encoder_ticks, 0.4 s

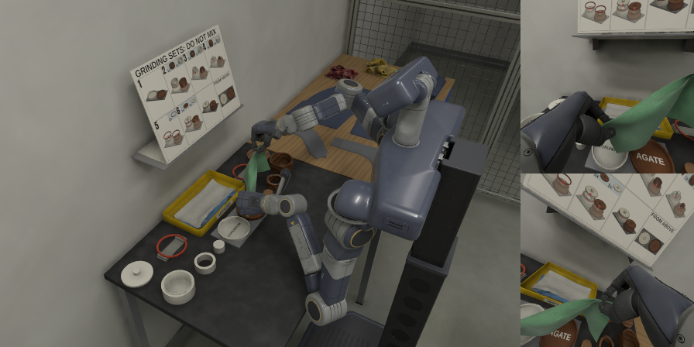R joints 34 92 -79 113 44 -88 85, 522 -84 292, 28 7 -96, 95 -12 27, 0, tips 15 34 124, 17 49 124, 7 45 62, -10 43 56, -22 42 51. L joints 51 10 -82 122 -20 -66 73, 485 56 173, 49 -47 -73, -84 -48 -25, 0, tips 15 -35 125, 17 -50 125, 6 -45 63, -10 -43 56, -22 -42 51. Torso joints 604. Base. Camera -92 982 1170, 38 -68 -63, -87 -49 1
2433,3100,1149,3332,2552,1042,3011,0,15,34,124,17,49,124,7,45,62,-10,43,56,-22,42,51,2630,2156,1113,3440,1822,1295,2884,0,15,-35,125,17,-50,125,6,-45,63,-10,-43,56,-22,-42,51,604,0,0,2048

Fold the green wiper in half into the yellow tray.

2471,3069,1123,3348,2519,1094,3000,0,16,44,121,18,42,122,7,44,63,-10,43,56,-21,41,52,2582,2270,1159,3436,1915,1244,2848,0,16,-50,121,19,-37,120,6,-45,63,-10,-43,56,-21,-41,52,604,0,0,2048
